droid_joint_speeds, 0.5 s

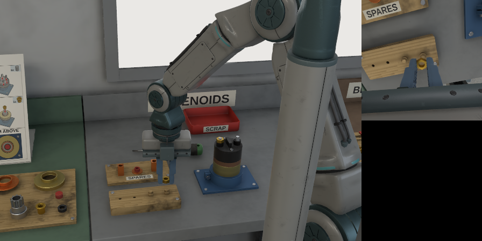R joints -28 24 15 115 -9 42 47, 404 284 70, 0 0 -100, 0 -100 0, 16. Torso joints 496. Base. Camera -546 326 730, 88 -7 -47, -6 -100 3

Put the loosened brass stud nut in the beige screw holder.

[-0.01, 0.03, -0.01, 0.02, -0.01, -0.05, 0.01, 1.00, 0.000, 0.000, 0.000, 0.000]
